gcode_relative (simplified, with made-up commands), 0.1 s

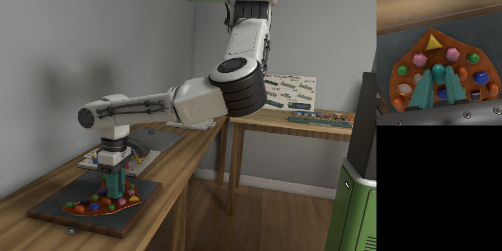R 626 262 39, 0 0 -100, 1 100 0, 24. Base. Camera 279 903 431, 22 -94 -27, -97 -25 5

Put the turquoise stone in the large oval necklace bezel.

G91 G1 X0.0 Y0.0 Z0.0 A0.0 B0.1 C-0.5 S33.9
